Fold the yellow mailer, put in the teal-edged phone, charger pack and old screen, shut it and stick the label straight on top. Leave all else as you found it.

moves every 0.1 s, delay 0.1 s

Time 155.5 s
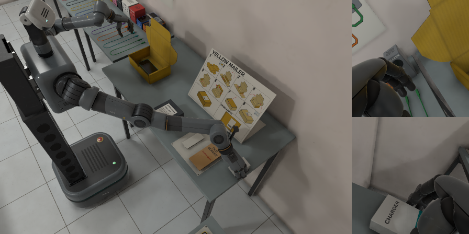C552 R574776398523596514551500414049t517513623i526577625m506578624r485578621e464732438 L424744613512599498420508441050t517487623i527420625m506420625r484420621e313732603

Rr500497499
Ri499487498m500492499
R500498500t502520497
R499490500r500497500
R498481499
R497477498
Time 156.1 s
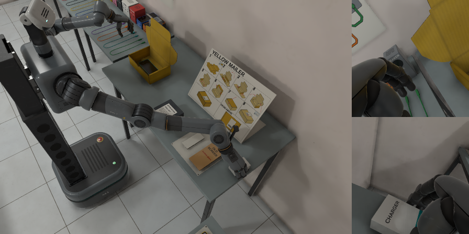C552 R574774398523596514551501414046t517514624i526577625m506577625r485578621e463732438 L424744613512599498420508441050t517487623i527420625m506420625r484420621e313732603

R496478498
R498487499
R499496500
hold
hold
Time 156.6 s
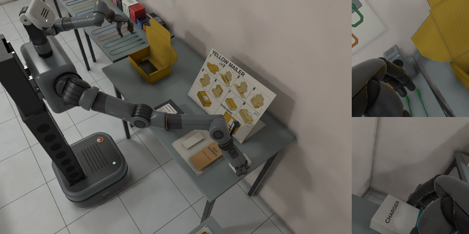C552 R573766397523596514551501414046t517514624i526576625m506577625r485577621e463733438 L424744613512599498420508441050t517487623i527420625m506420625r484420621e313732603

hold
R500496500 L500497500
R500491500e500493500 L500491500e501493500
R500484500e500486500 L500484500e500485500
R500478500e500481500 L499479500e500480500
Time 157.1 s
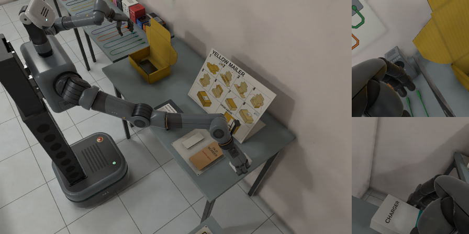C552 R573763397523596514551500414046t517514624i526576625m506577625r485577621e463731438 L424742613512599498420508441050t517487623i527420625m506420625r484420621e313731604

R499475500e500480500 L499477500e501480501
R500476500e500480501 L500477500e501480500
R500480500e500481501 L500480500e500481500
R500482500e500482500 L500482500e499482500
R500483500e499483500 L500483500e500482500
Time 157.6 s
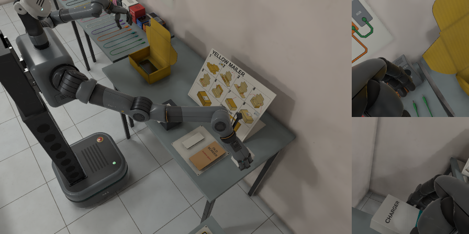C552 R573751397523596514551501414046t517514624i526576625m506577625r485577621e464720438 L424730613512599498420508441050t517487623i527420625m506420625r484420621e314720604

R500482500e500482500 L499483500e500482499
R499482500e499482500 L499483500e499483499
R499480500e500481500 L500480500e500481500
R500480500e500481500 L500480500e500480500
R500481500e500482500 L500482500e500482500
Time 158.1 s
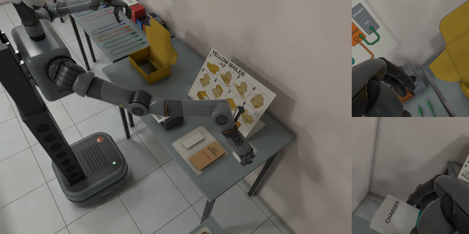C552 R573741397523596514551501414046t517514624i526576625m506577625r485577621e464710438 L424719613512599498420509441050t517487623i527420625m506420625r484420621e314709604

R500481500e500482500 L500482500e500482500
R500482500e500482500 L500482500e500482500
R500482500e500482500 L499482500e499482499
R500482500e499482500 L499483500e499482499
R499482500e499482500 L500483500e499482499
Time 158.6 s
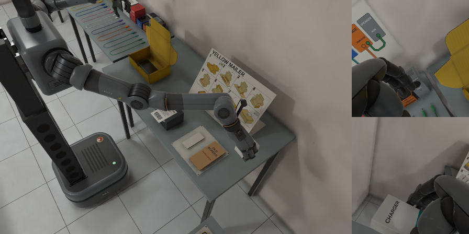C552 R573730397523596514551500414046t517514624i526576625m506577625r485577621e464698437 L424708613512599498420508441050t517487623i527420625m506420625r484420621e313697604

R499486499e499482500 L500486500e499482498
R500492500e499488500 L500492500e498489499
Re500496500
hold
hold
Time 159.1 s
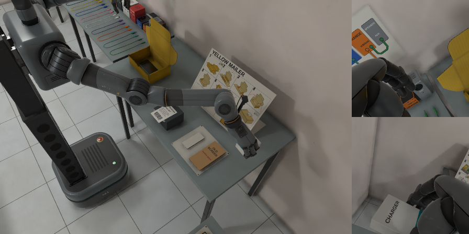C552 R573726397523596514551501414046t517514624i526576625m506577625r485577621e463693437 L424705613512599498420508441050t517487623i527420625m506420625r484420621e313692604

hold
hold
hold
R499496499
R499490499500499500500
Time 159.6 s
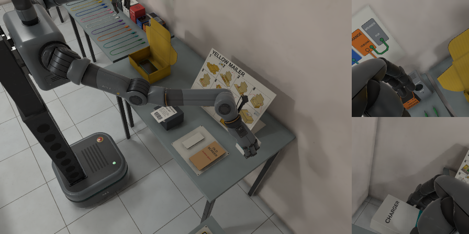C552 R573726397523596514551501414046t517514624i526576625m506577625r485577621e463693437 L424704613512599498420508441050t517487623i527420625m506420625r484420621e313692604

R499484502500497500500e498501493
R498480508500495500500e496504490
R496482514500494500500e493509492
R495485522501492500500e492512493 L499500500
R493488531501490500500t503521497m500493498e491515491
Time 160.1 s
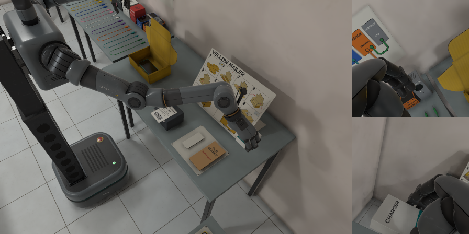C552 R572717401523596516558500418046t517514624i526576625m506577625r485577621e462695434 L424704613512599498420508441050t517487623i527420625m506420625r484420621e313692604

R490492538500488500500e488519492
R486498543500487500500e486521492
R481503549501486501500e483523490
R477508553501484501500e480523488
R472513556501483500500e477524487
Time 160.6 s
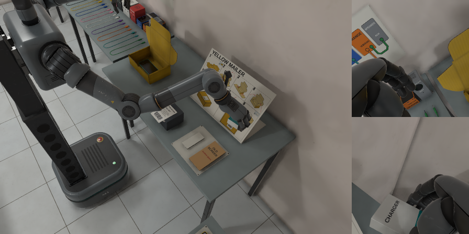C552 R562716428518596521578499437046t518514624i526576625m506576624r485577621e452709428 L424705613512599498420508441050t517487623i527420625m506420625r484420621e313692604

R465516558501483500500e475523486
R460519558501483501500e473522486
R456521555501483501500e473519486
R453522552501483501500e472517485
R452521547501484501500e473514486
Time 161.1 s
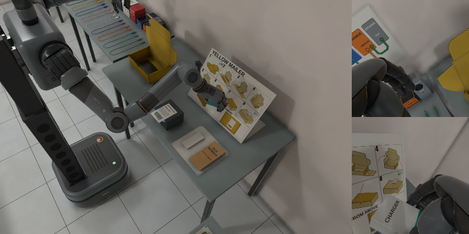C552 R543725456511596525592499462046t518514624i526576625m506576624r485577621e440718422 L424704613512599498420508441050t517487623i527420625m506420625r484420621e313692604

R453518541501485501500e474512487
R454516536501487501500e476509488
R460512528501490501500t501521496i499489498e480507489
R468509521501492501500e484505492
R478506514501494500500e489503494
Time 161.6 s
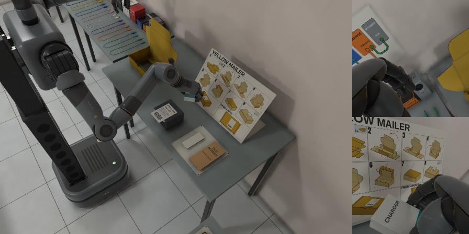C552 R518734475504596527599500484046t518514624i526576625m506577624r485577621e427724414 L424705613512599498420508441050t517487623i527420625m506420625r484420621e313692604

R487504508500496500500
hold
hold
R500499500
hold
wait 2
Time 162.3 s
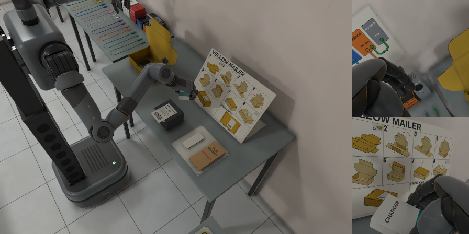C552 R513736478503596527599500489046t518514624i526577625m506577624r485577621e424725413 L424704613512599498420508441050t517487623i527420625m506420625r484420621e313692604

R489503522501494500500
R478507545501489500500t500521496
R474508553500487500500
R474509552500487500500
R474509552500487500500
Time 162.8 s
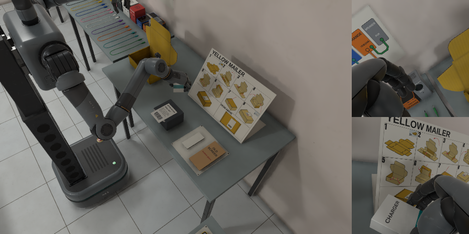C552 R504739497499596527600500505046t517514623i526576625m506577624r485577621e425727417 L424704613512599498420508441050t517487623i527420625m506420625r484420621e313692604

R474509551500487500500e508503518
R474508551501487500500e509502519
R474508552501487501500
R474508552501487501500
R473508551501488500500
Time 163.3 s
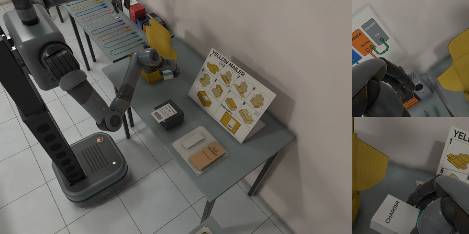C552 R488744528491596526595500532046t516514623i526576625m506577624r485577621e430730432 L424704613512599498420508441050t517487623i527420625m506420625r484420621e313692604

R471507550500488500500
R470505549500489500500
R469504549501490500500
R469505549501490500500e504498530
R469505549501490500500
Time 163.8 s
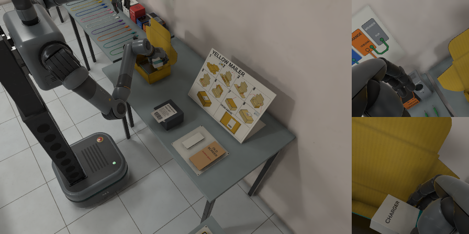C552 R473748553486596524587500549046t516514623i526576625m506577624r485577621e431730446 L424704613512599498420508441050t517487623i527420625m506420625r484420621e313692604

R472504545500490500500
R482503528500494500500
hold
R500499499501500500500
Rt502521497
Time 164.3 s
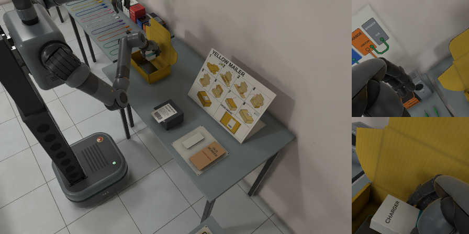C552 R463750569484596522581500559046t516514623i526576625m506577624r485577621e432729458 L424705613512599498420508441050t517487623i527420625m506420625r484420621e313692604

hold
hold
R500520500
R500540500
R500545500
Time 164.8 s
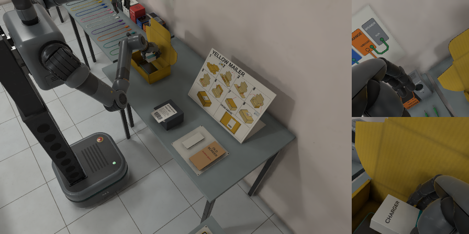C552 R463755569483596522581500558046t517514623i526576625m506577624r485577621e431729457 L424705613512599498420508441050t517487623i527420625m506420625r484420621e313692604

R500541500
R499530500
R499518500t502516498i500492499m500495499r500498500e499501498
R500508499t501505500i500497500m500498500r500499500
R500502499t500499500i500501500m500501500r500501500
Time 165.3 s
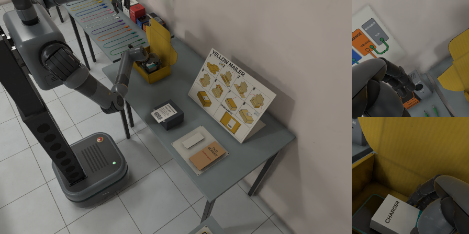C552 R463772569484596522581500558047t517513624i526577625m506577624r485577621e428732456 L424705613512599498420508441050t517487623i527420625m506420625r484420621e313692604

Ri500501500r500502500
Rt500499500i500502500m500502500r500503500
Rt500498500i500502500m500503500r500503500
Rt500495500i501506500m500506500r499506500
Rt500491500i501511500m500511500r499510500
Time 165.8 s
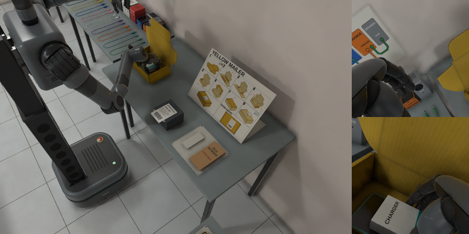C552 R463772569484596523581500558053t517510624i527579625m506580625r484580621e428732456 L424704613512599498420508441050t517487623i527420625m506420625r484420621e313692604

Rt500493500
Rt500497500
hold
hold
R500478500
R501455500
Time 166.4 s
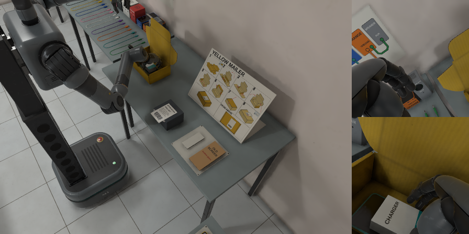C552 R463772569484596523581500558070t517503624i527590625m506590625r484590621e428732456 L424704613512599498420508441050t517487623i527420625m506420625r484420621e313692604

R501447500
R501451495499501500500
R504469473499505500500e504499484
R507487450498509500500
R508495437497512501500
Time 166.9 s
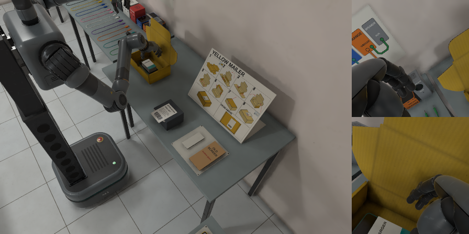C552 R464749561485596523584500554070t517503624i527590625m506590625r484590621e430731449 L424705614512599498420508441050t517487623i527420625m506420625r484420621e313692604

R508496435497512501500
R508497437497512501500
R508498438497512501500
R508497437497512501500e482497457
R510497438497513501500t500498500i500502500m500502500r500502500e483494460
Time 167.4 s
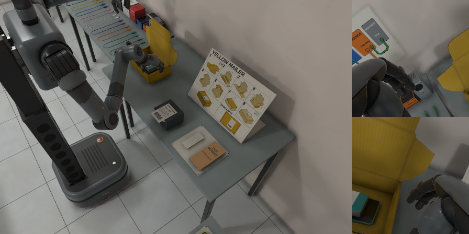C552 R469746526489597522594503533070t517503624i527590625m506590625r484590621e421732426 L424705613512599498420508441050t517487623i527420625m506420625r484420621e313692604

R521500441496515501500
R531503445496517501500t500497500i500503500m500503500r500503500
R536504448495518501500r500503500
R537504449495518501500t500497500i500503500m500503500r500503500
R536503449496518500500r500503500
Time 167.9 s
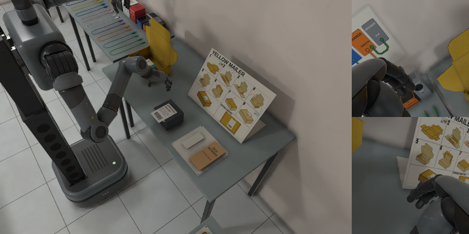C552 R481746498493598519600506507076t517500624i528593625m506593625r483593621e415730415 L424704613512599498420509441050t517487623i527420625m506420625r484420621e313692604

R536503447496518500500t500497500i500503500m500503500r500503500e501494489
R536502447496518500500i500503500m500503500r500503500e505493490
R536503447495518500500t500497500i500503500m500503500r500503500
R536503449495517500500t500497500i500502500m500503500r500503500
R536502450496518500500t500497500i500502500m500503500r500503500
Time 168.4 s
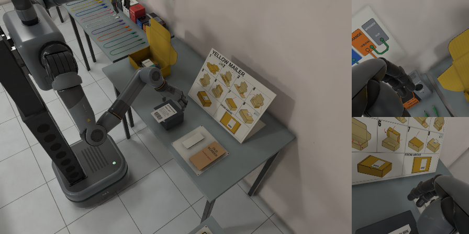C552 R502748470497599514596506473085t517496624i528598625m506597625r483598621e416727410 L424704613512599498420509441050t517487623i527420625m506420625r484420621e313692604

R535502449496518500500t500497500i500503500m500503500r500503500e513493499
R536503449496518500500i500503500m500503500r500503500e516491499
R537503448496518500500t500498500i500502500m500503500e519491501
R536502449496518500500t501498500i500502500m500503500r500503500e521491502
R536502448495518500500t501497499i500502499m500503500r500503500e524489504
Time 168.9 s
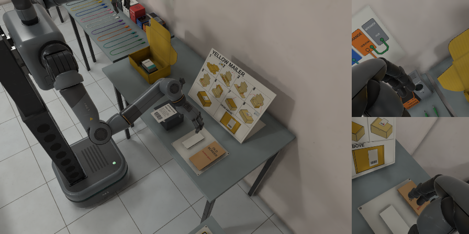C552 R521749442499600508581505442094t516492623i529602625m506602625r482602621e424723410 L424704613512599498420509441050t517487623i527420625m506420625r484420621e313692604

R535504450495517500500e525487506
R533516454496516500500e523489508
R528528460497514500500
R516522477497508499500
hold
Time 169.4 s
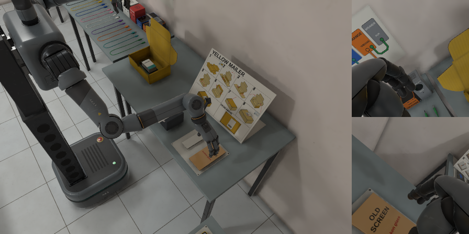C552 R539756416499600502560502420096t517489622i528600625m506605625r482605621e437718414 L424704613512599498420509441050t517487623i527420625m506420625r484420621e313692604

R500500500499500499500
hold
R500503501t500502501i500502500m500498500r500498500
R501518502500499500500
R501532503t500502501m500498500r500498500
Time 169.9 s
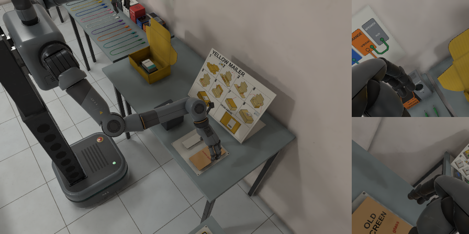C552 R541758414500600500558500418096t517489622i528601625m506604625r482604621e437717415 L424704613512599498420509441050t517487623i527420625m506420625r484420621e313692604

R500533503500499500500
R500526502m500499500
R500521501
R500518500
R500511500
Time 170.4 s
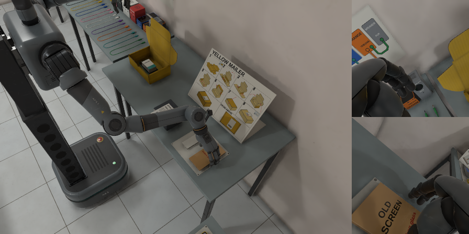C552 R541774415500600500559500419094t517491623i529602625m506602625r482602621e437720419 L424704613512599498420508441050t517487623i527420625m506420625r484420621e313692604

hold
R500500500
hold
Rt499504500i500497500m500498500r500498500
Rt499506500i500495500m500495500r500496500
Rt500506500i500495500r500496500
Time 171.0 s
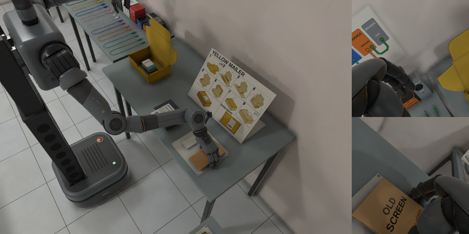C552 R541776415500600500559500419090t517494623i528600625m506601625r483601621e437720419 L424704613512599498420508441050t517487623i527420625m506420625r484420621e313692604

Rt500505500i500496500m500495500r500496500
Rt500506500i500495500m500499500r500496500
Rt500506500i500495500r500496500
Rt500506500i500495500r500496500
Ri500498500m500498500r500496500
Rt500511501i500495501m500496500r500499500
Rt501517501i499492501m500494500r500498500
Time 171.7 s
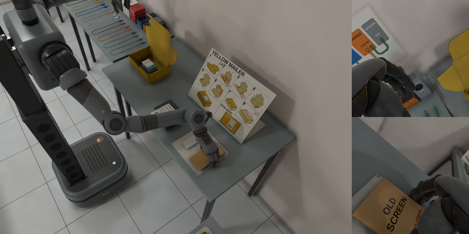C552 R541776415500600500559500419079t517501623i528594624m506599625r483594621e437720419 L424704613512599498420508441050t517487623i527420625m506420625r484420621e313692604

Rt501518500i499491501
Rt501517500i499490501m500492500
R499498500
R499486500
R499471502500499500500i499489501
R496456509500494499500m500498500r500496500e496494485
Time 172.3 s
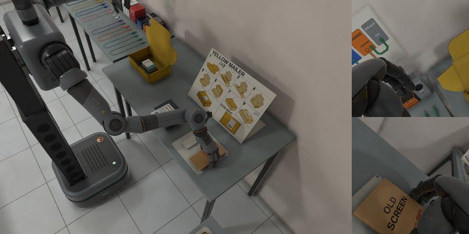C552 R541774415500600500559501419075t517504624i528594625m506595625r483595621e437720418 L424704613512599498420508441050t517487623i527420625m506420625r484420621e313692604

R492449518500489500500e493494482
R487456528500486501500
R483468537500485501500
R479483547500485500500
R475494554500485500500
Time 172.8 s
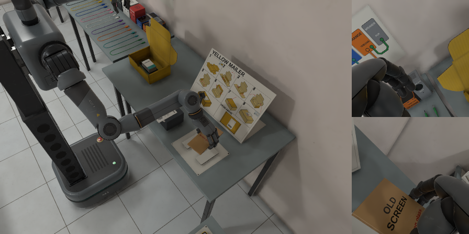C552 R536751426500600500574500433075t517504624i528594625m506595625r483595621e433719412 L424704613512599498420508441050t517487623i527420625m506420625r484420621e313692604

R474499556500485501500e491507503
R474499557500484501500e495506504
R474499557501484501500e496507506
R474499556501484501500e498507509
R474499556501484500500e500506511
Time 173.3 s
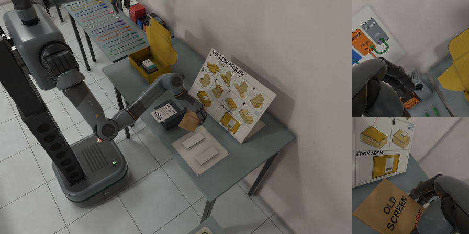C552 R522750456500600500590499457075t517504624i528594625m506595625r483595621e428723414 L424705613512599498420508441050t517487623i527420625m506420625r484420621e313692604

R474499556500485500500e502505513
R474499556500485501500e504504515
R474499555501485501500
R475498556501484500500
R474499556501484500500
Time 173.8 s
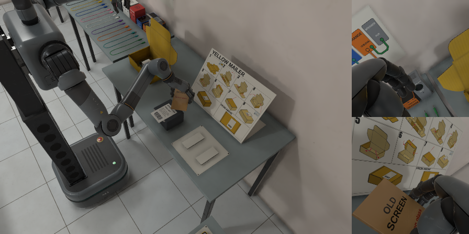C552 R507749487500600500599500485075t517504624i528594625m506595625r483595621e430726421 L424704613512599498420508441050t517487623i527420625m506420625r484420621e313692604

R474499555500485500500
R474498555500485500500e510501524
R474498555501484501500e511500525
R475499554501485501500e508500527
R474499555501485500500e507500530
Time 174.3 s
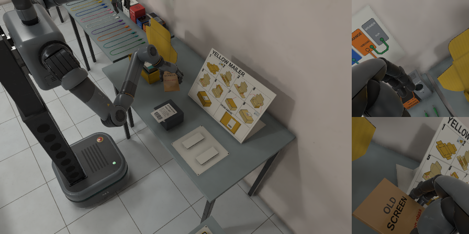C552 R491749521500600500598500518075t517504624i528594625m506595625r483595621e435728438 L424705613512599498420508441050t517487623i527420625m506420625r484420621e313692604

R472499554500485500500e506499531
R469501552500486500500e503499531
R467502550501487500500e500498531
R466502549501488500500e499498531
R466502549501488500500r500495501e498496533
